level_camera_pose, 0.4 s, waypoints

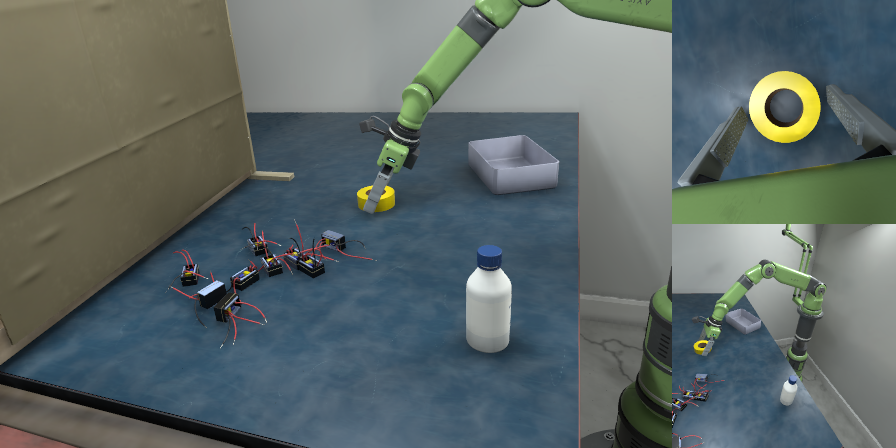R 39 469 1086, -42 90 13, 29 0 96, 104. Camera 491, -4 44 90, 99 10 0
R510617521458590513529500596104

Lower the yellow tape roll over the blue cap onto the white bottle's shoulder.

R510617521458590513529500596063
